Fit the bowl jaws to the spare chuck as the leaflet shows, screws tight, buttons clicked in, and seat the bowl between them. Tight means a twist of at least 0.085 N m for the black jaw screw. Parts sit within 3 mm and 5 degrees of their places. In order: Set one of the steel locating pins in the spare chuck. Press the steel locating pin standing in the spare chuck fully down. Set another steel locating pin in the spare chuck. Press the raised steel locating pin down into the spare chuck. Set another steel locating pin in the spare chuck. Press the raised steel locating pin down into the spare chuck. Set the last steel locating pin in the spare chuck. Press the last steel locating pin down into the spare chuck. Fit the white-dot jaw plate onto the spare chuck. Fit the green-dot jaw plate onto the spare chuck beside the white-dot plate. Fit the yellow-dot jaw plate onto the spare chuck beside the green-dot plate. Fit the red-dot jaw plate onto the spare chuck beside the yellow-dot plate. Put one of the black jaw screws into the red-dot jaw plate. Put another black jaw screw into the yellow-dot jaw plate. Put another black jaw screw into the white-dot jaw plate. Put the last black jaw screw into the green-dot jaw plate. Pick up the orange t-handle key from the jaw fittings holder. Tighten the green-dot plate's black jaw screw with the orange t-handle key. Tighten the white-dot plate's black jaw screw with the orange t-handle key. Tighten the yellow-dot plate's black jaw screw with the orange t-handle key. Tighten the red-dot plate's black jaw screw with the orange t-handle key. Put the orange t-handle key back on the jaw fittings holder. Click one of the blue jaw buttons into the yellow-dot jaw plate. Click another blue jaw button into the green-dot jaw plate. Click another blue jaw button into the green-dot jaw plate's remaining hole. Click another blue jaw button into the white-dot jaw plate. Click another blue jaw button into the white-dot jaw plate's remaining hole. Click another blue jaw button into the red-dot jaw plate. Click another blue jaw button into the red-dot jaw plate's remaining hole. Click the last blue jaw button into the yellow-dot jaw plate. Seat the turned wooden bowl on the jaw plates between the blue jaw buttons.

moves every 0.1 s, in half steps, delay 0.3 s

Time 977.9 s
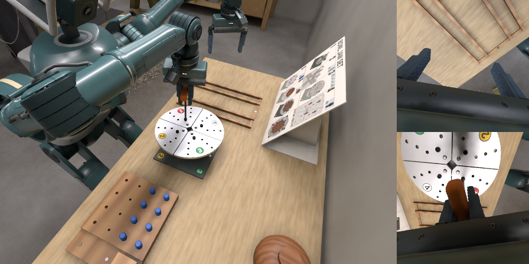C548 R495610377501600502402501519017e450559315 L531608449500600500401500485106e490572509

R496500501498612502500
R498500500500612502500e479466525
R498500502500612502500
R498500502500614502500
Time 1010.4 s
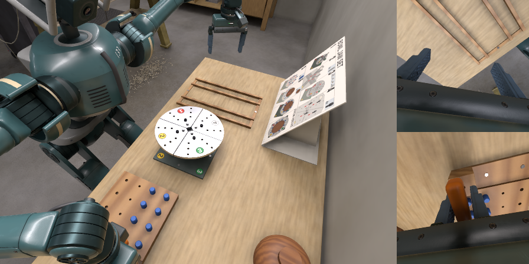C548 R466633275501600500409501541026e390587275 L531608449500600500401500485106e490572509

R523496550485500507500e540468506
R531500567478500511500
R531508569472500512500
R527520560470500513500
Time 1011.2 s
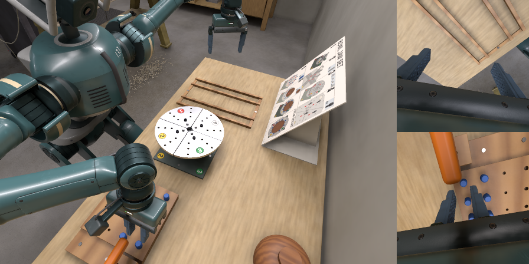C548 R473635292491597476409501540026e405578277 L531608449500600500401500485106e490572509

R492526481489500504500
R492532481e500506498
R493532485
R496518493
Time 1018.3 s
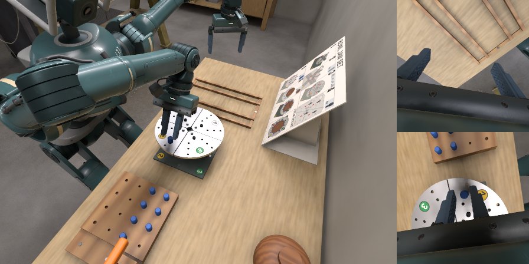C548 R484621353483590460409500540025e449557317 L531608449500600500401500485106e490572509

R458526400e433516426
R460530400e432522429
R460530400e430528431
R461530402e427532438
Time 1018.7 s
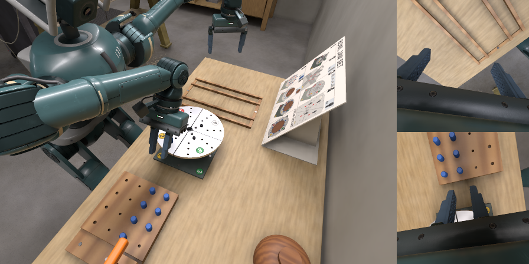C548 R478624335483590461409500540025e439558304 L531608449500600500401500485106e490572509

R459532402e424536442
R461536402e424540449
R461540404500498500500e425544455
R467544421
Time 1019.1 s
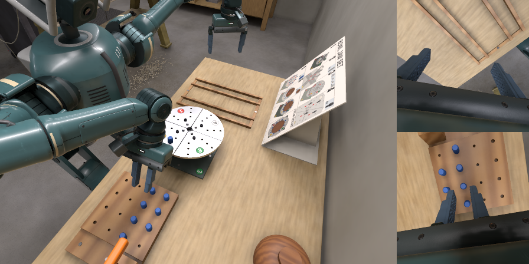C548 R470630315483590460409501540025e424563290 L531608449500600500401500485106e490572509

R475548442
R487554466
R495554487
R500538498
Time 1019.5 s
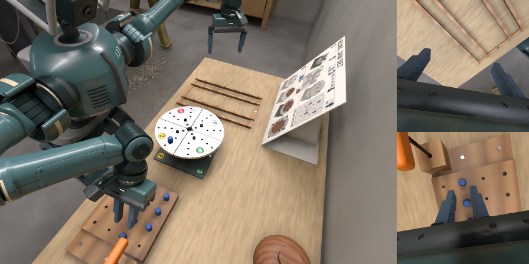C548 R462638296484590461408501540025e409572280 L530608449500600500401500485106e490572509

hold
hold
hold
hold
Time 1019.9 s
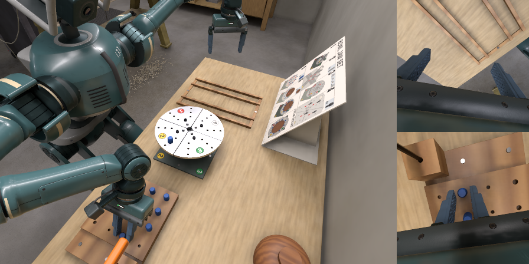C548 R461647293484590460408501540025e408578278 L531608449500600500401500485106e490572509

R500500500500500500475
hold
hold
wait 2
R500486500
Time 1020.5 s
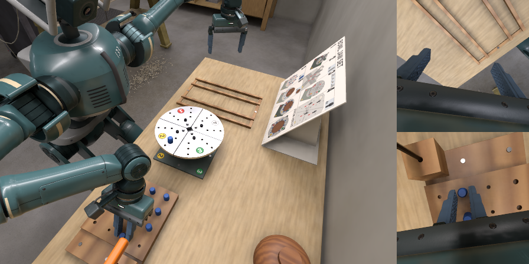C548 R461647293484590460408501540017e408578278 L531608449500600500401500485106e490572509

R500468502
R511454514
R524448534e527464519
R541450557e556454531
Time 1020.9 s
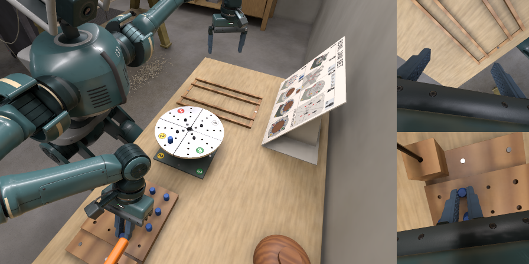C548 R461647293484590460408501540014e407577278 L531608449500600500401500485106e490572509

R551452575e574454541
R559458586e584458550
R562462589
R562464589
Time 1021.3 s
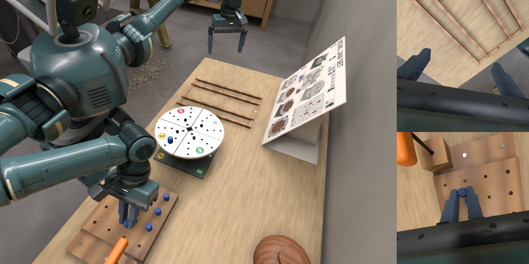C548 R466636300484590460408501540014e413571282 L531608449500600500401500485106e490572509

R560466589
R562466589
R562468589e570480577
R562472589e565482582
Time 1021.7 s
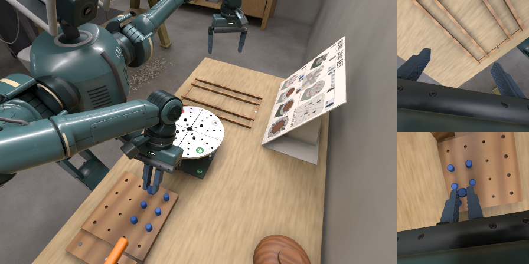C548 R478628318483590460408500540014e430563293 L531608449500600500401500485106e490572509

R560474589e554476593
R551490575e544482581
R538506553e532496556
R520518526
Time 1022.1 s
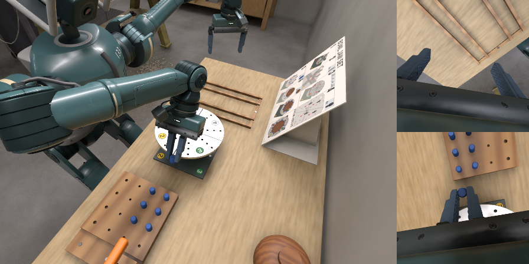C548 R491622337483590460408500540014e445559309 L531608449500600500401500485106e490572509

R508522509
R500516500
hold
hold
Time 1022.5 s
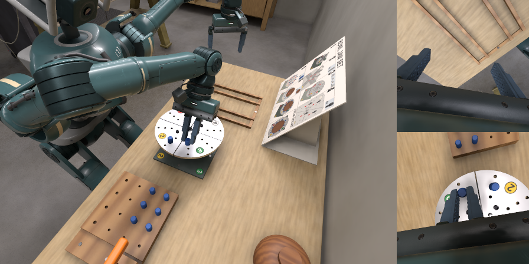C548 R499622349483590460408500540014e453558321 L531608449500600500401500485106e490572509

hold
R502506500
R502512498
R502514498
R500512500
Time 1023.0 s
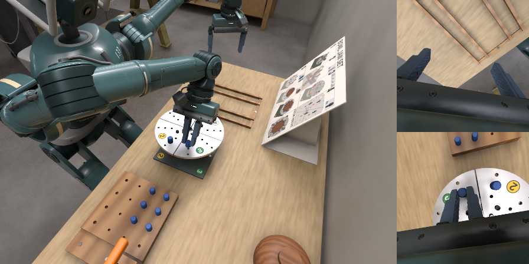C548 R499624349483590461408500540014e453559321 L531608449500600500401500485106e490572509

R500514500
R500520500
R500520500
R500526500
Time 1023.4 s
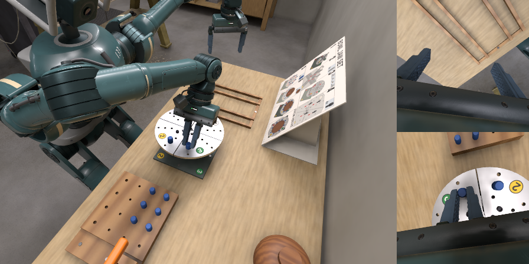C548 R499626349483590461408500540014e454560321 L530608449500600500401500485106e490572509

R500528500
R500524500
R500512500
R500500500
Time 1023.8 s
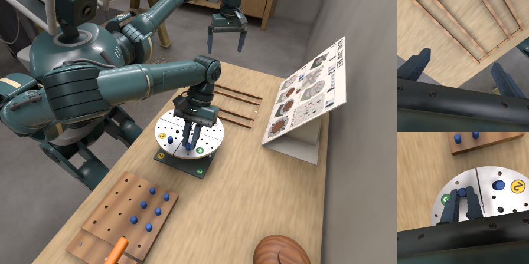C548 R499627349483590459408501540015e455561321 L530608449500600500401500485106e490572509

R500498500
R500498500502500500500
hold
hold
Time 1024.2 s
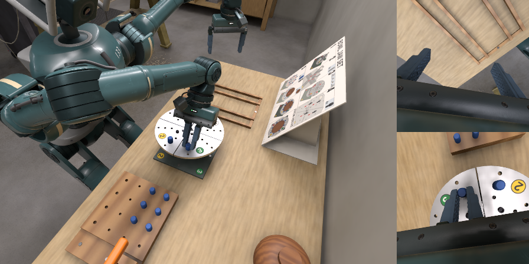C548 R499628349483590460408500540014e454561321 L530608449500600500401500485106e490572509

R500498500500500500511
hold
hold
hold
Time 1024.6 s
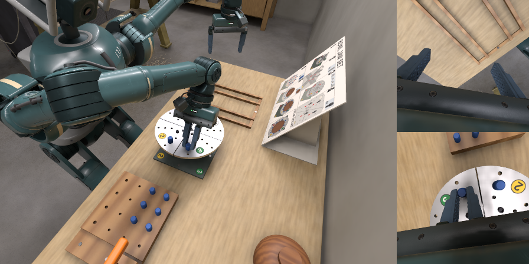C548 R499628349483590461408500540014e454561321 L531608449500600500401500485106e490572509

R500498500
R500480500
R498464498502500500500
R492466490509500496500
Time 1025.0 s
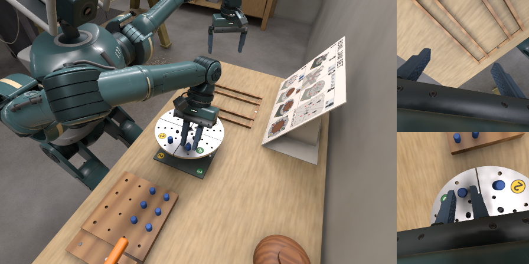C548 R499627349483590460408500540025e454560321 L531608449500600500401500485106e490572509

R482480473515500493500
R465498450519500492500
R451514435517500492500e430502413
R443524426515500493500e422510410
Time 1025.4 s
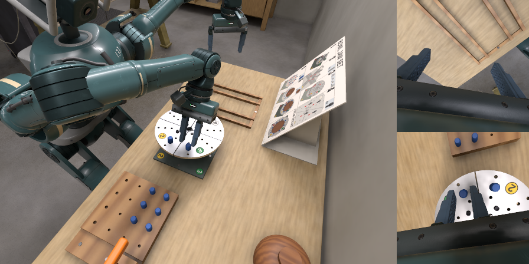C548 R498622348485592464408500540025e452558319 L531608449500600500401500485106e490572509

R443526424515500495500e419520415
R443530424513500495500e415530420
R445530422513500495500e411536427
R445530424513500495500e408540434
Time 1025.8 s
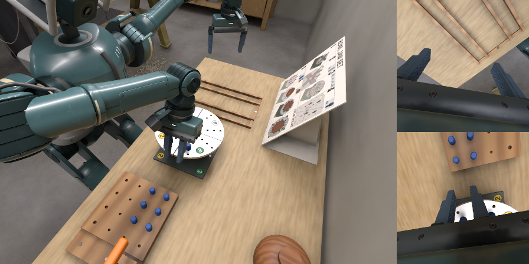C548 R488624334491596475408501540025e438559302 L531608449500600500401500485106e490572509

R445532426513500495500
R446536428513500495500
R447540432515500493500
R458544446517500492500
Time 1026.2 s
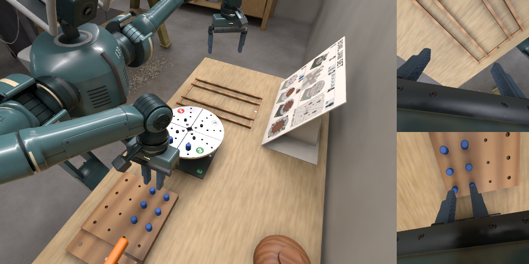C548 R476630318494599485408501540025e419566286 L531608449500600500401500485106e490572509

R472548463517500492500
R486552481511500496500
R494552493
R500534500
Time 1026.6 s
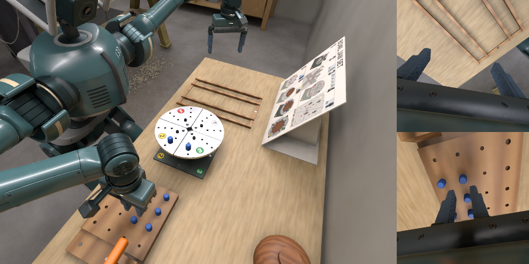C548 R467639305500600496408501540025e400579277 L530608449500600500401500485106e490572509

hold
hold
hold
R500500500
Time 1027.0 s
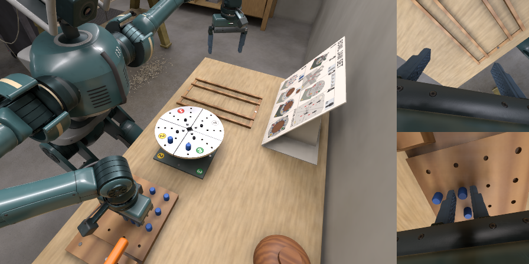C548 R466647303501600500408501540025e395585275 L531608449500600500401500485106e490572509

R500500500500500500475
hold
hold
hold
R500498500
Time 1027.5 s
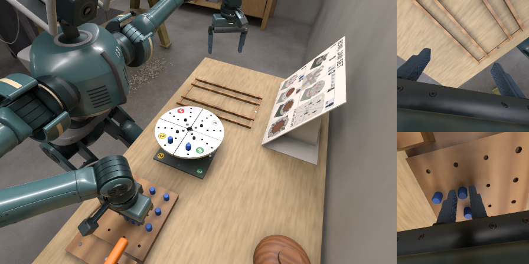C548 R466647304501600500408501540018e395585275 L531608449500600500401500485106e490572509

R500482500
R502464502e499484504
R516452517e518470508
R532448534e542458514
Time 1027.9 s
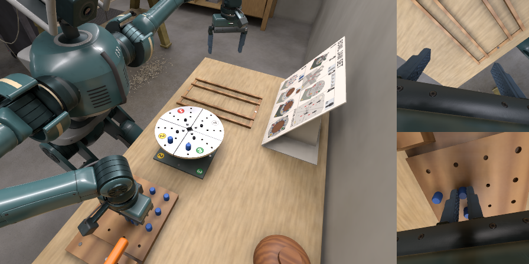C548 R466647304501600500408501540014e395585275 L531608449500600500401500485106e490572509

R552450554
R566454570
R574458578
R577462582e595454545
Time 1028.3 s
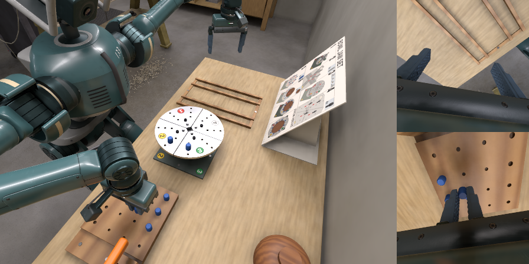C548 R470637308501600500408501540014e399579276 L531608449500600500401500485106e490572509

R577464582e593458554
R577466582e588464559
R576468580
R576470580
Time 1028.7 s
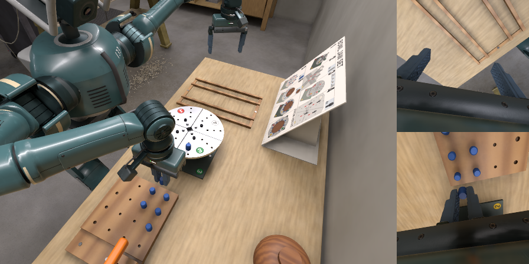C548 R485628325501600500408501540014e418569284 L531608449500600500401500485106e490572509

R577472582500502500500
R574478580
R561494565
R542508544e538502545
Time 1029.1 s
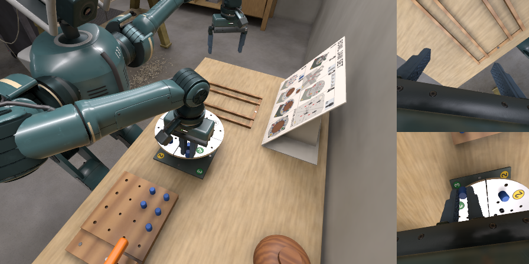C548 R501622342500600500408500540014e436563297 L531608449500600500401500485106e490572509

R521520520
R508522507
hold
R500504498
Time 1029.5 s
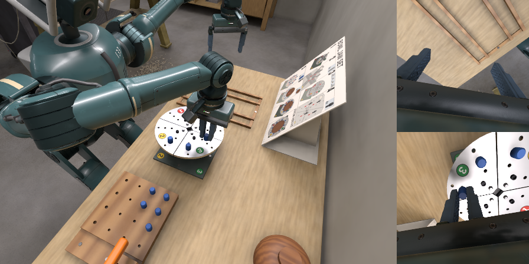C548 R512621354500600500409500540014e449563310 L531608449500600500401500485106e490572509

hold
hold
R500506500
R500510500
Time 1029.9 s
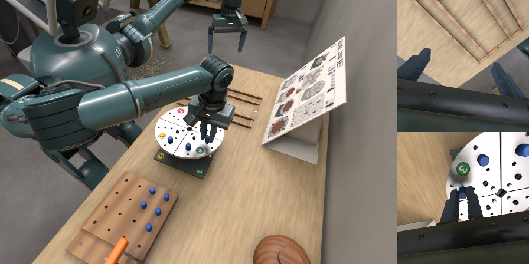C548 R512624355500600500409500540014e451564311 L531608449500600500401500485106e490572509

R500514500
R500514500
R500516500
R500518500
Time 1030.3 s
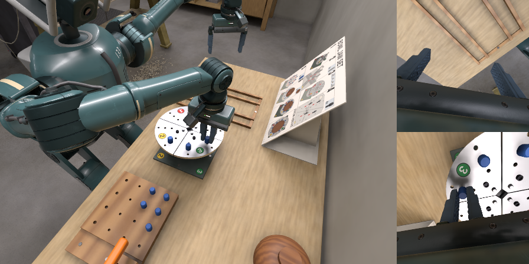C548 R512625355501600500408500540014e451564311 L531608449500600500401500485106e490572509

R500520500
R500526500
R500528500
hold
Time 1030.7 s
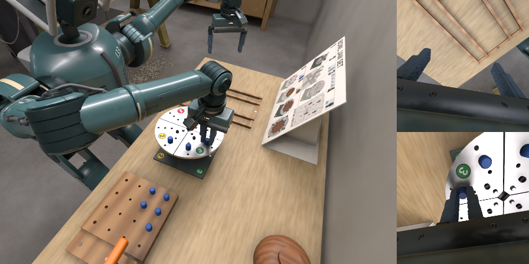C548 R512627355501600500409501540014e451565310 L530608449500600500401500485106e490572509

R500514500
R500504500
R500502500
hold
hold
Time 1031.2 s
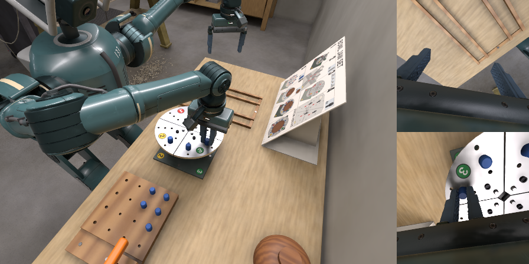C548 R513627355501600500409501541014e451566310 L530608449500600500401500485106e490572509

hold
R500502500500498502511
hold
R500502500500500500500
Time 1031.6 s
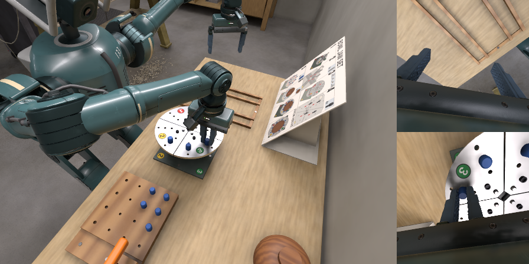C548 R513627355501600500409501540014e451566310 L530608449500600500401500485106e490572509

hold
R500496500
R500480500
R497464497
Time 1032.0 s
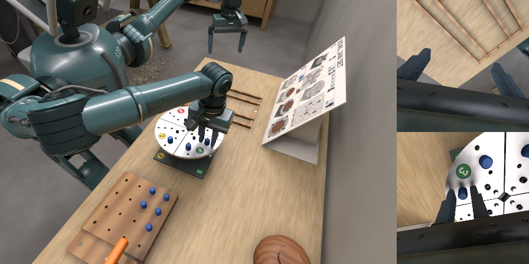C548 R512627355501600500408500540025e451566310 L531608449500600500401500485106e490572509

R488462484
R476476466
R461496441e453492453
R448512421e440500437
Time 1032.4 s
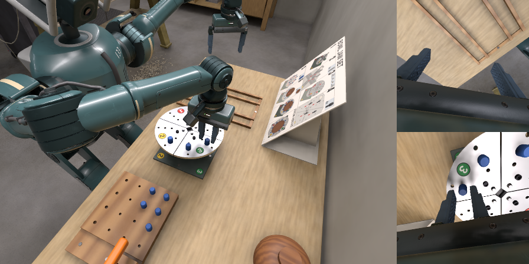C548 R512623354501600500408501540025e450564310 L531608449500600500401500485106e490572509

R440522411e430510429
R440526409e426518432
R440528409e425522436
R438528411e424526442
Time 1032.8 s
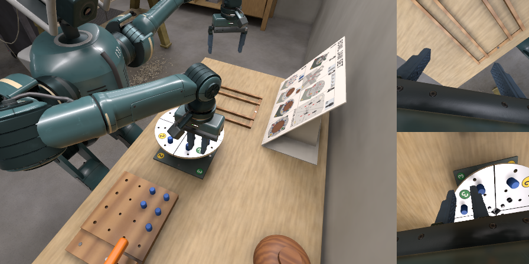C548 R502623339501600500408501540025e438564298 L531608449500600500401500485106e490572509

R438530411e421530447
R440534411e421534453
R442536412e422538459
R444540418e425538467
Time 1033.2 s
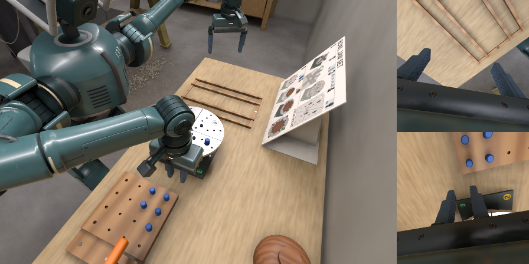C548 R491628322501600500408501540025e426567288 L531608449500600500401500485106e490572509

R453546432
R467550450
R482554473
R494552491
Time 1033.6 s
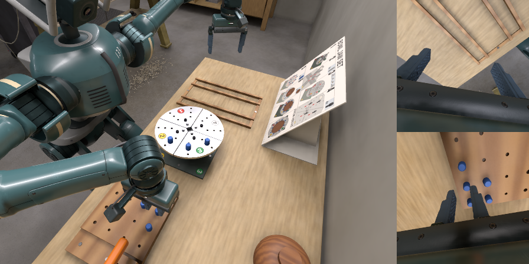C548 R479636304501600500408501540025e409575279 L531608449500600500401500485106e490572509

R500534500
hold
hold
hold
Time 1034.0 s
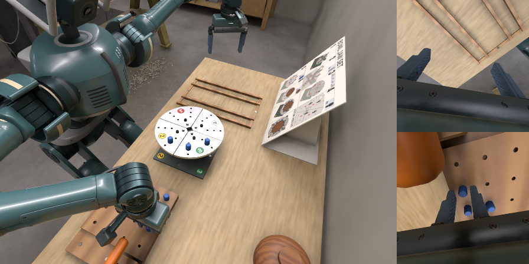C548 R476646299501600500408501540025e404581276 L531608449500600500401500485106e490572509

R500500500
R500500500500500500475
hold
hold
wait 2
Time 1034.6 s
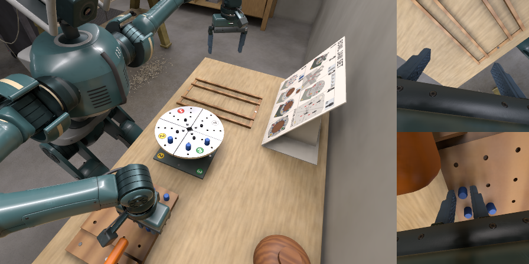C548 R476647299501600500408501540021e404582276 L531608449500600500401500485106e490572509

hold
R500498500
R500482500
R503464503
R512450520
R525442540
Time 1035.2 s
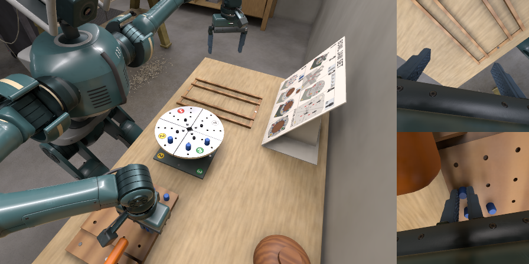C548 R476647299501600500408501540014e404582276 L531608449500600500401500485106e490572509

R540440561e552454526
R549444577e566450533
R556450588e576454541
R558456592e579460545
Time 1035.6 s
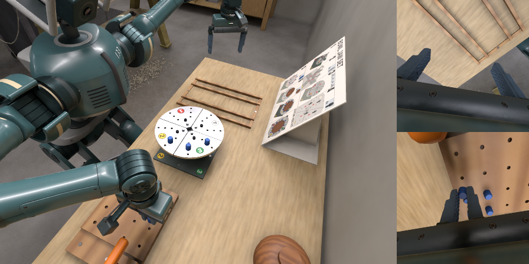C548 R478638303501600500408501540014e407578278 L531608449500600500401500485106e490572509

R559462594e578464551
R559466594e578468557
R559470594e575474564
R561472593e574478568
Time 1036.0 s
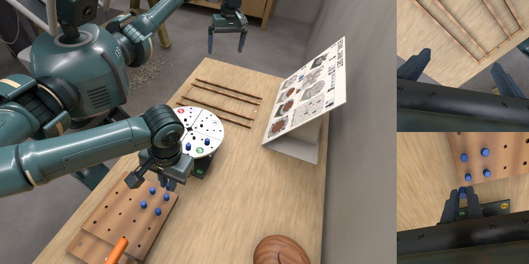C548 R489627320501600500408501540014e422568286 L531608449500600500401500485106e490572509

R561476595
R562480597
R562488597
R559496594
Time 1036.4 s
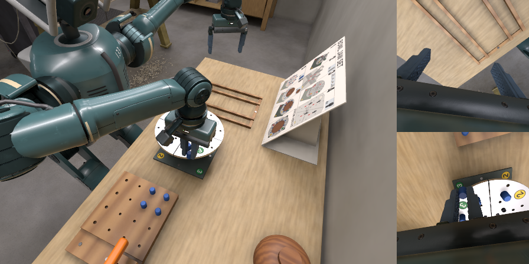C548 R501620340500600500408500540014e438562299 L531608449500600500401500485106e490572509

R547510576
R534524552
R518530525
R506526507e506504509
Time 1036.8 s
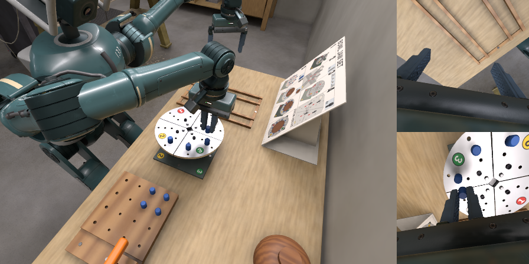C548 R514618361500600500408500540014e453562316 L531608449500600500401500485106e490572509

R500514500e498498502
Re500498500
hold
hold
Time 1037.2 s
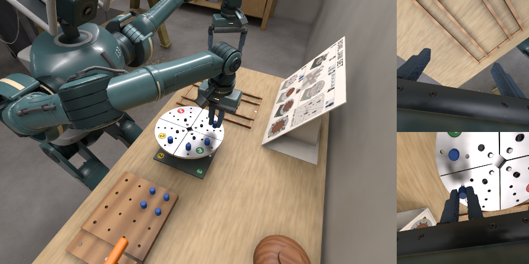C548 R518623368500600500408500540014e458565322 L531608449500600500401500485106e490572509

R500508498
R500514498
R500516498
R500514500
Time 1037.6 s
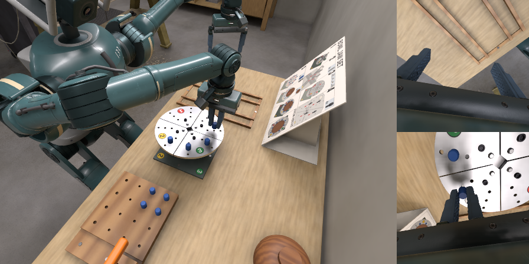C548 R518623368500600500408500540014e458564322 L531608449500600500401500485106e490572509

R500516500
R500518500
R500522500
R500528498
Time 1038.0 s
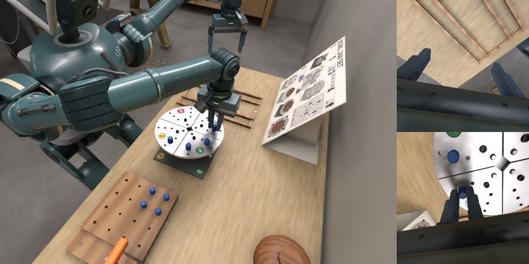C548 R518626368501600501408500540014e458565322 L531608449500600500401500485106e490572509

R500530498
R500528498
R500516498
R498504498
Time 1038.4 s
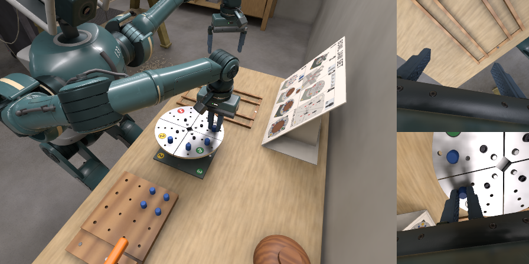C548 R518627368502600501408501540014e458566321 L530608449500600500401500485106e490572509

R498502498498500502500
hold
hold
hold
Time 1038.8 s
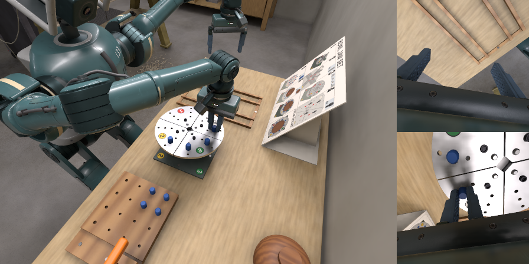C548 R518627368501600501408501540014e458566321 L530608449500600500401500485106e490572509

R498502498498500502511
hold
hold
R500500500500500500500
